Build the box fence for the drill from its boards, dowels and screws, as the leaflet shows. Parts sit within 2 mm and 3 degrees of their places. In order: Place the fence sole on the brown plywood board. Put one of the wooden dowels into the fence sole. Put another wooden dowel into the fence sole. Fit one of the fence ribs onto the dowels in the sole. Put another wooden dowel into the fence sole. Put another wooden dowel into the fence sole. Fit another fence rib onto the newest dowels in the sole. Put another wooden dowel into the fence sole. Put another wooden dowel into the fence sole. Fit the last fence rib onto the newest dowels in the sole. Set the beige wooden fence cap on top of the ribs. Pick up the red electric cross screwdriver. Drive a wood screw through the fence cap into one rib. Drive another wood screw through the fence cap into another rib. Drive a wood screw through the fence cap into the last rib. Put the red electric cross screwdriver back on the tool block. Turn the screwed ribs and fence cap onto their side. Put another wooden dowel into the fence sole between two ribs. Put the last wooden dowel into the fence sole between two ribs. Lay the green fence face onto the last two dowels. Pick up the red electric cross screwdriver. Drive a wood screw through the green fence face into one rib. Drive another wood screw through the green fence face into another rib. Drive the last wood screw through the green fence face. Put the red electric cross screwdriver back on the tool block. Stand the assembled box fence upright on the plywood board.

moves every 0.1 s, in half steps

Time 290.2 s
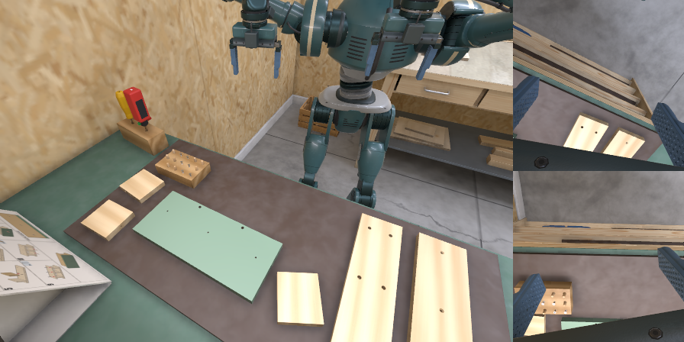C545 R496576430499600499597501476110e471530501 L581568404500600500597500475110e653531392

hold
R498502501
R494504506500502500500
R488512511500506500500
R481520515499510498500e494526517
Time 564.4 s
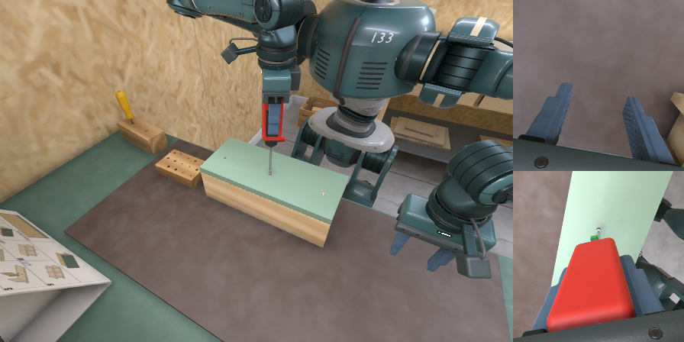C545 R505575363498600499501501600042e458525421 L565609304500600500413500549050e640547315

hold
R497522500
hold
hold
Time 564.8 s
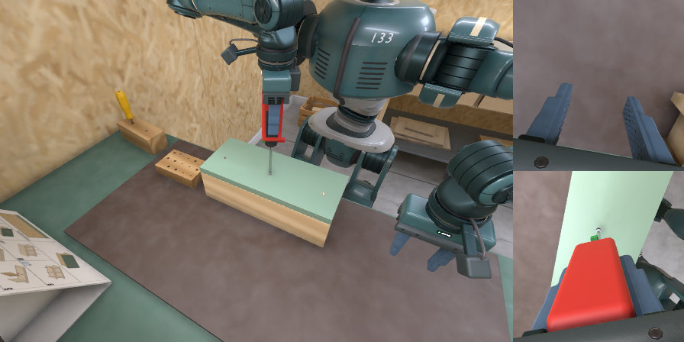C545 R505575363498600499501501600042e458525421 L565609304500600500413500549050e640547315

hold
hold
hold
hold
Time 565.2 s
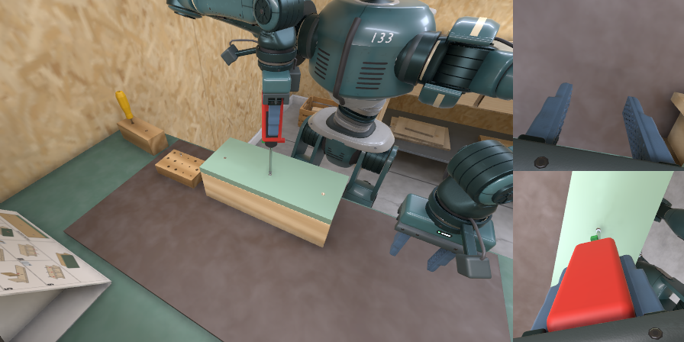C545 R505576363498600500501500600042e458525421 L565609304500600500413500549050e640547315

hold
R497520500
hold
hold
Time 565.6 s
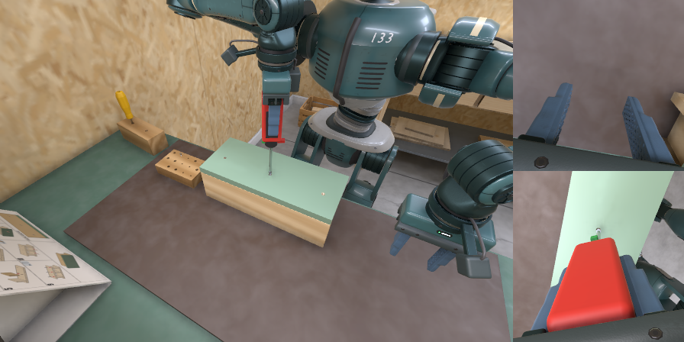C545 R505576363498600500501501600042e458525421 L565609304500600500413500549050e640547315

R497520500
hold
R497520500
hold
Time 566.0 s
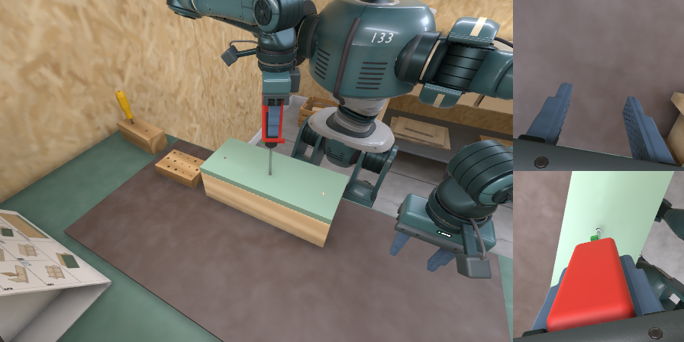C545 R505576363498600500501500600042e458525421 L565609304500600500413500549050e640547315

R497520500
R497522500
hold
hold
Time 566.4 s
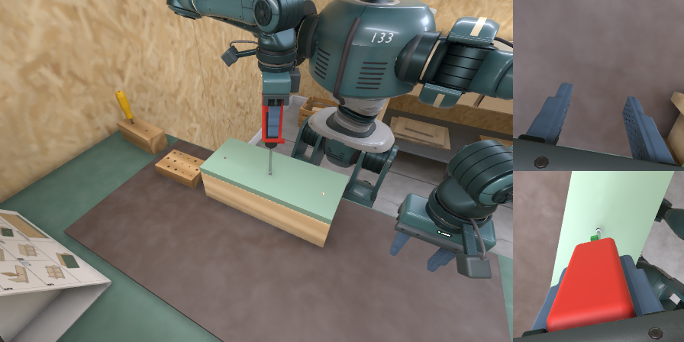C545 R505576363498600499501501600042e458526421 L565609304500600500413500549050e640547315

hold
R497522500
hold
R497522500
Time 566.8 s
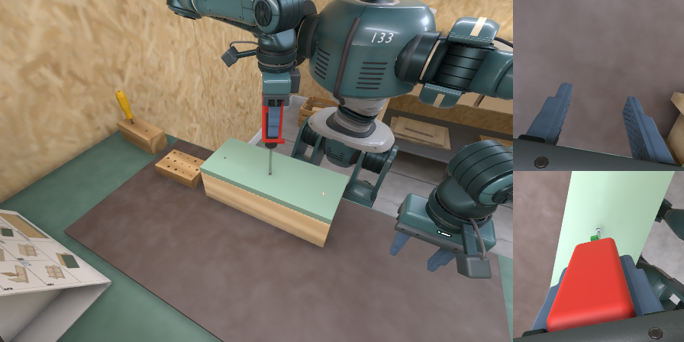C545 R505576363498600499501501600042e458526421 L565609304500600500413500549050e640547315

hold
R497522500
R497524500
hold
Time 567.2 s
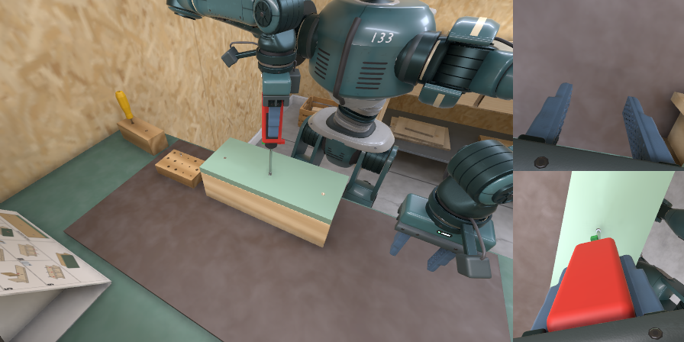C545 R505577363498600499501501600042e458526421 L565609304500600500413500549050e640547315

hold
hold
R496524499
hold
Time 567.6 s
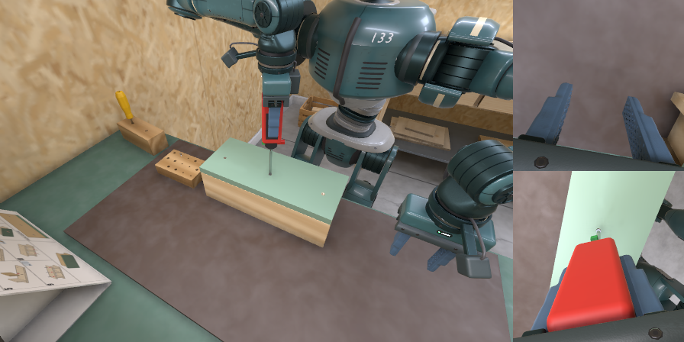C545 R505577363499600500501500600042e458526421 L565609304500600500413500549050e640547315

R497524500
R497524500
hold
R497524500
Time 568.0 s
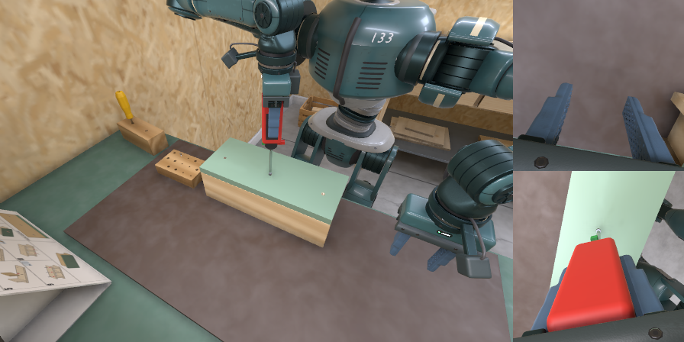C545 R505577363498600500501500600042e458526421 L565609304500600500413500549050e640547315

hold
R497526500
hold
hold
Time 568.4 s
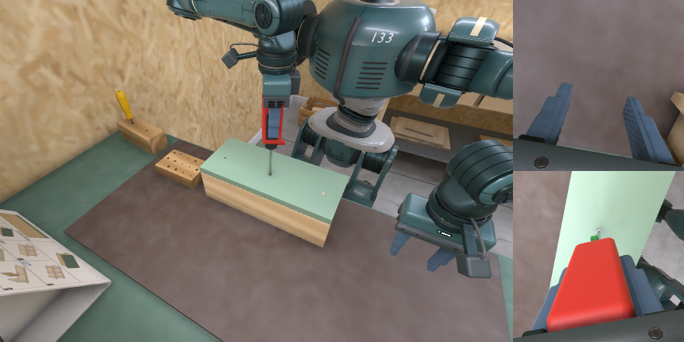C545 R505577363498600499501501600042e458526421 L565609304500600500413500549050e640547315

R496526499
hold
hold
R497526500
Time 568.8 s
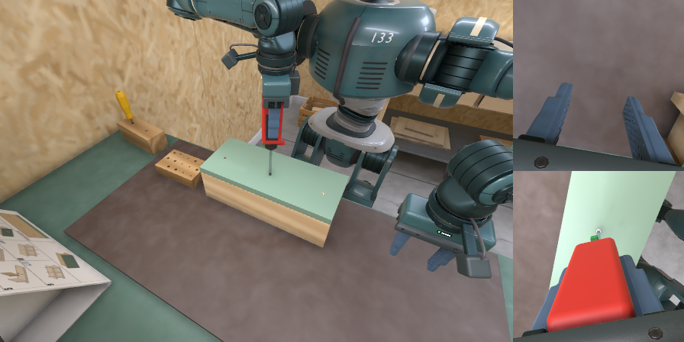C545 R505577363499600500500500600042e458526421 L565609304500600500413500549050e640547315

hold
R497526500
hold
R496528499
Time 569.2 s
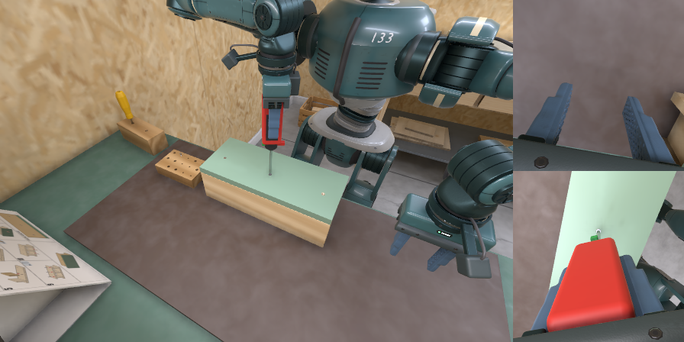C545 R505578363498600499500501600042e458526421 L565609304500600500413500549050e640547315

hold
hold
hold
R497528500
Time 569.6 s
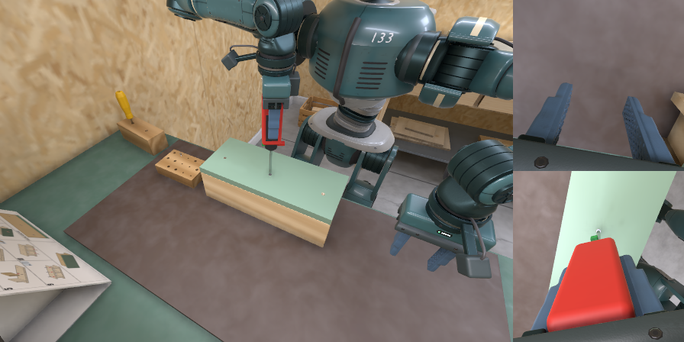C545 R505578363498600500500500600042e458526421 L565609304500600500413500549050e640547315

hold
hold
hold
hold
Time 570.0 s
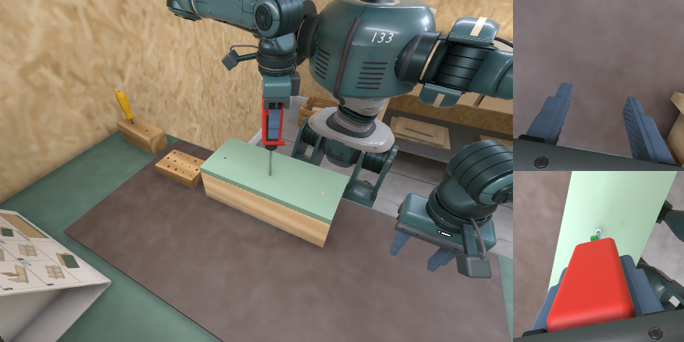C545 R505578363498600499500501600042e458526421 L565609304500600500413500549050e640547315

R496522499
R496516499
R496502499
R494486501
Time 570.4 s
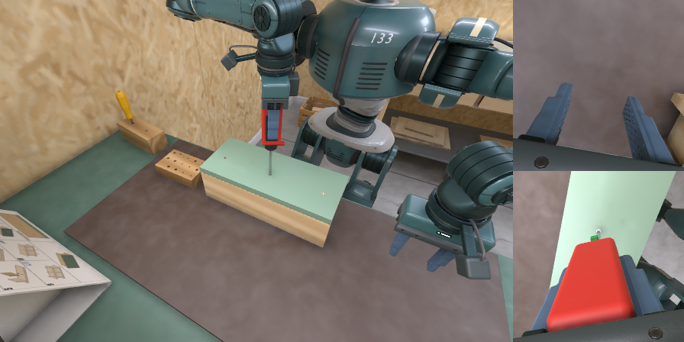C545 R504578363499600500501500600042e458526421 L565609304500600500413500549050e640547315

R487470508
R472460517
R444470535
R413488553
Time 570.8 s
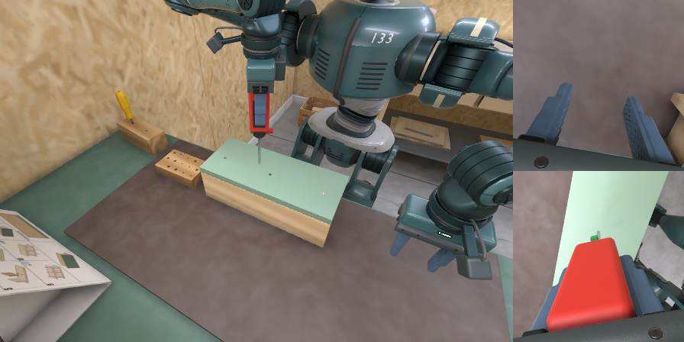C545 R498572367498600500502500600042e455525427 L565609304500600500413500549050e640547315

R401498563
R399500565
R402500561e472522594
R400498560e481520593
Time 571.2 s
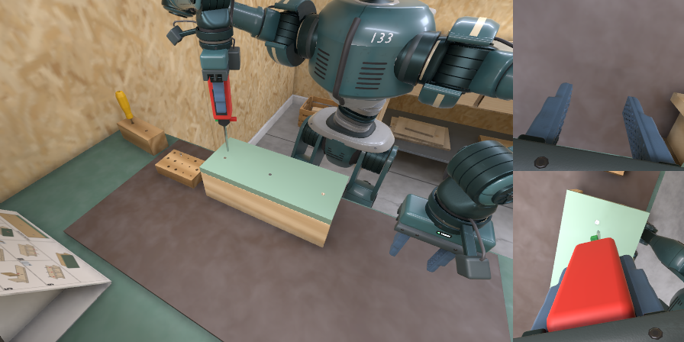C545 R477572380498600500502500600042e447530447 L565609304500600500413500549050e640546315

R399498562
R399498562
R400498560
R402500561
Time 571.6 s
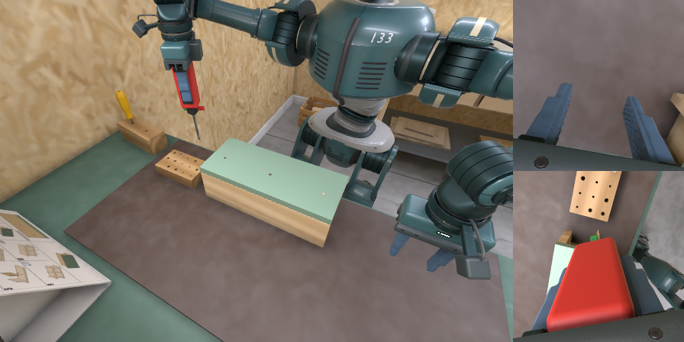C545 R452572395498600500502500600042e445536465 L565609304500600500413500549050e640547315

R407506558
R413514553
R429534542
R448552533
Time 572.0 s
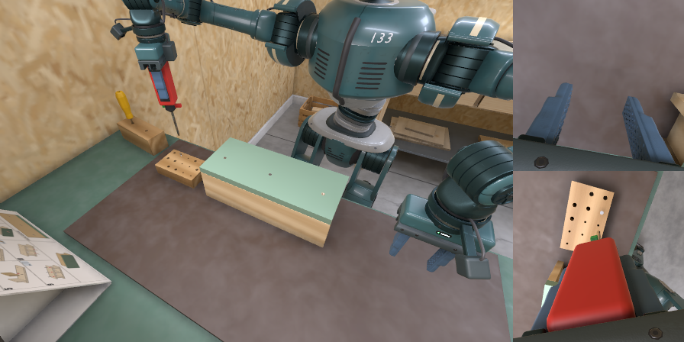C545 R436577405498600500502500600042e446542476 L565609304500600500413500549050e640546315

R467562520
R483562510
R495550504
R500532500e502500507
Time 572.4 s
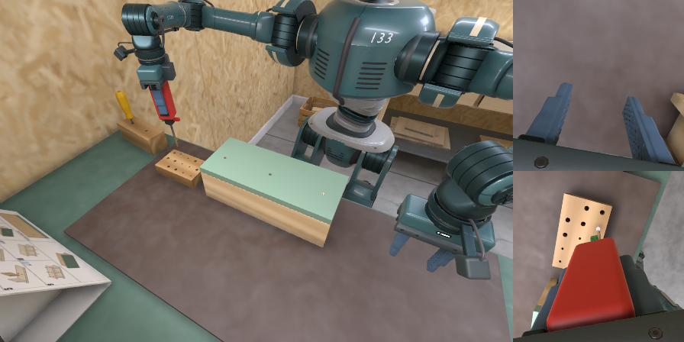C545 R432589407498600500502500600042e446547480 L565609304500600500413500549050e640546315

R500514500e502496504
hold
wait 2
R503500500
R503504500
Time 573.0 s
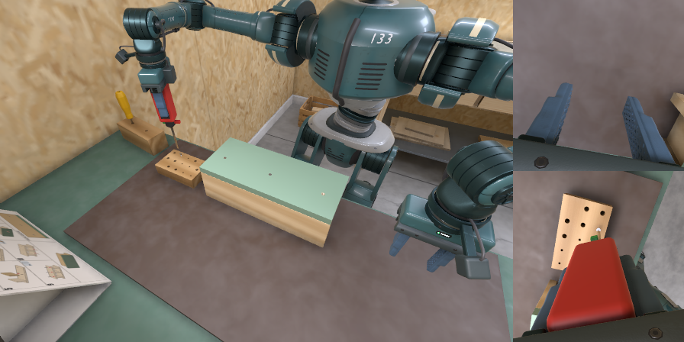C545 R432591407498600500502500600042e446546480 L565609304500600500413500549050e640547315

R501508498
R500512500
R502512501
R502510501
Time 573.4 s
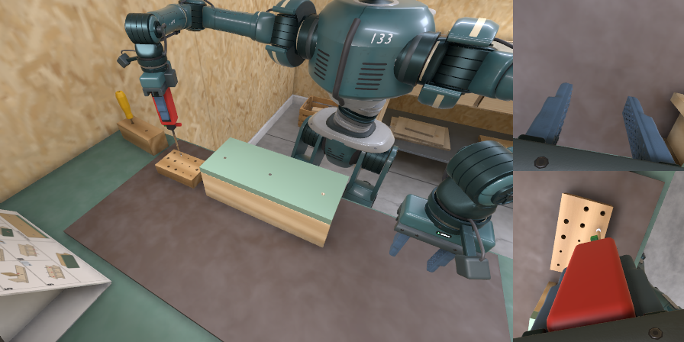C545 R432593407498600500502500600042e446547480 L565609304500600500413500549050e640547315

R501510498498500499500
R501510498
R500510500
R500508500
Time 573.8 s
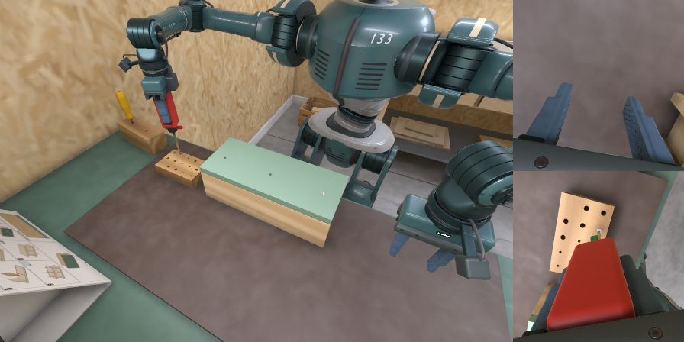C545 R432596407499600500502501600042e446548481 L565609304500600500413500549050e640547315

R500506500
R500506500
hold
hold
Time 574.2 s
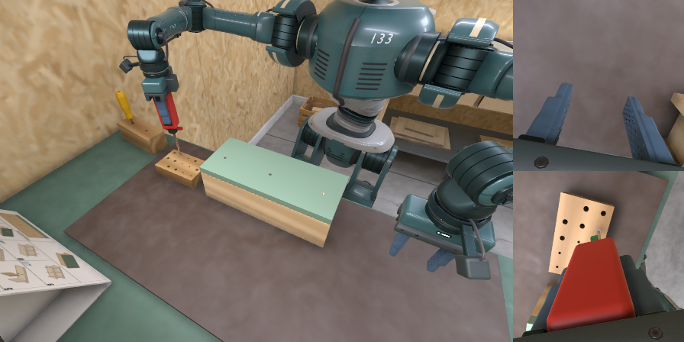C545 R432596407499600500502500600042e446548481 L565609304500600500413500549050e640547315

hold
hold
hold
hold
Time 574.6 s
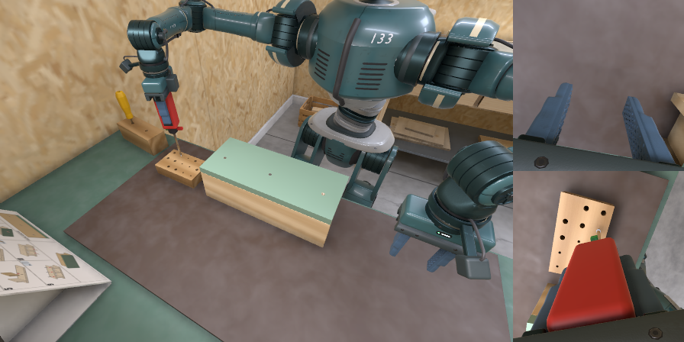C545 R432596407499600500502500600042e446548481 L565609304500600500413500549050e640547315

hold
hold
hold
R500500500
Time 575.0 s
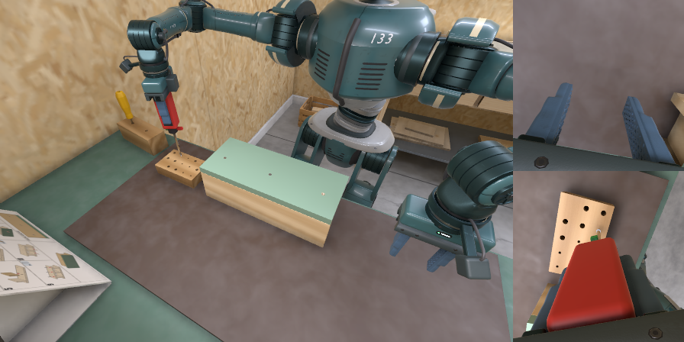C545 R432596407499600500502500600042e446548481 L565609304500600500413500549050e640547315

R500498500
R500492500
R500484500
R500474500
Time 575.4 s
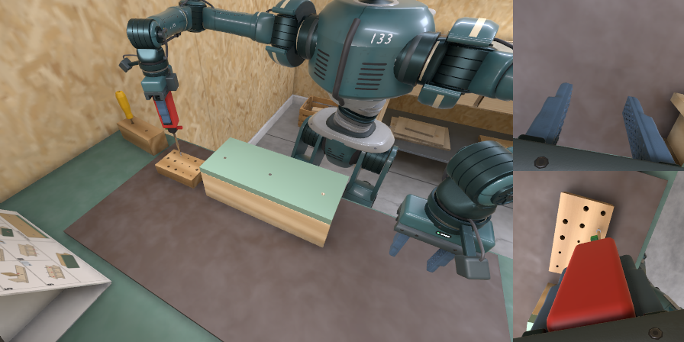C545 R432595407499600500502500600042e446548481 L565609304500600500413500549050e640547315

R500468500
R500462500
R501454498
R500442497
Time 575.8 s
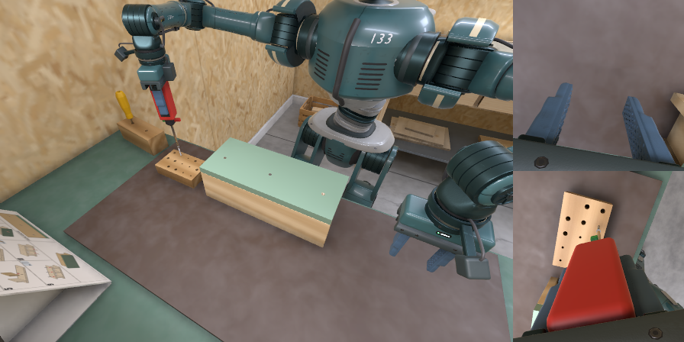C545 R432589407499600500502500600042e446546480 L565609304500600500413500549050e640547315

R500428497
R505416496
R514410491502500501500
R533420480e500462470
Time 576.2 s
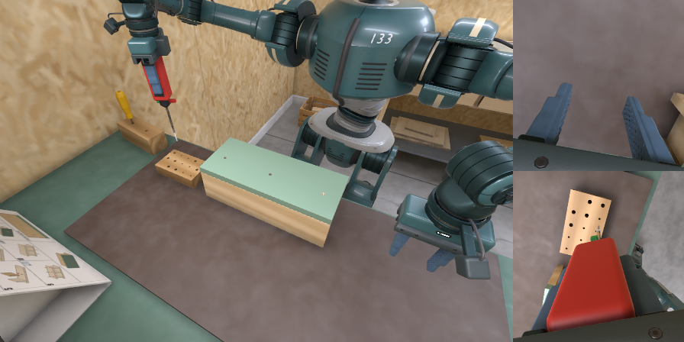C545 R434571406499600500502500600042e446541476 L565609304500600500413500549050e640547315

R551436468e501462466
R571460458e500468463
R587478450e499472454
R597490443e501472446
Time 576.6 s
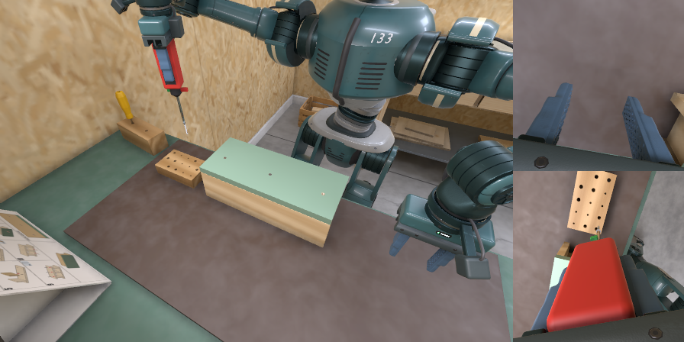C545 R445562400498600500502500600042e446534467 L565609304500600500413500549050e640546315

R603496439e504472438
R605500436e508470429
R605498436e512468424
R605498439e517468420
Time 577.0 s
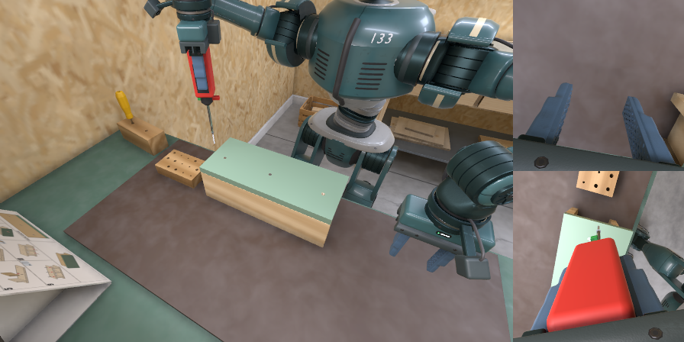C545 R467561387498600501502500600042e448527452 L565609304500600500413500549050e640547315

R605500439e525468416
R605500436
R605498436
R605498436
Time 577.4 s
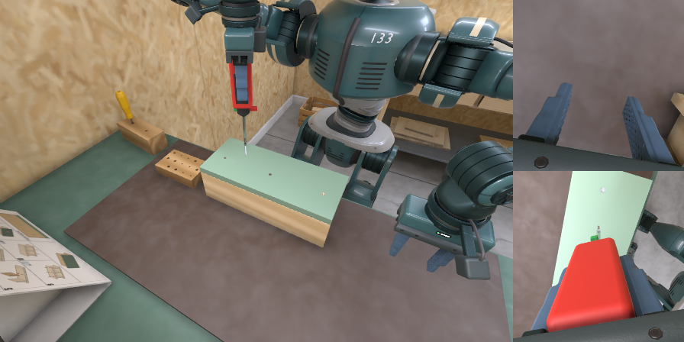C545 R492561372498600501502499600042e454521434 L565609304500600500413500549050e640547315

R604498438
R604498438
R604498438
R604498438
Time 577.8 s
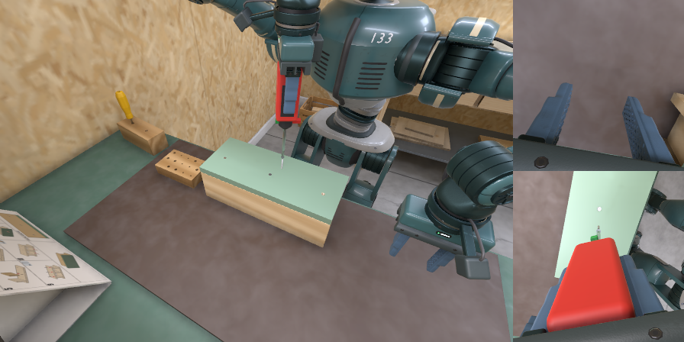C545 R514561359498600501502499600042e468516415 L565609304500600500413500549050e640547315

R601500438
R591506445
R571514458
R538510476
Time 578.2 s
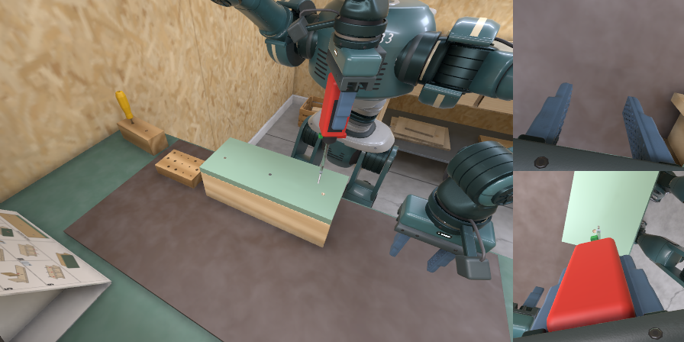C545 R532562348498600501502499600042e483516401 L565609304500600500413500549050e640547315

hold
R498498499
hold
hold
R498500499
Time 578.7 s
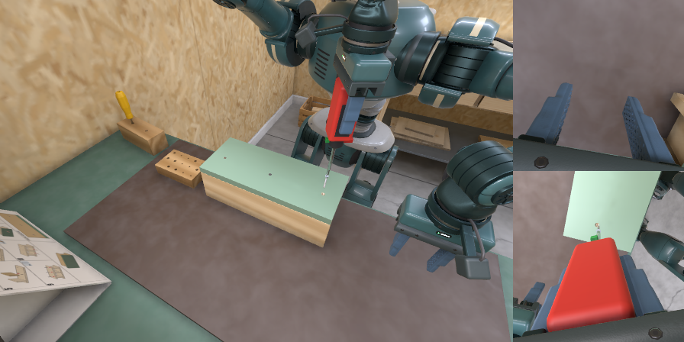C545 R535563346499600501502500600042e485516400 L565609304500600500413500549050e640547315

R498504499
R500510497
R502516497499500502500
R501516498
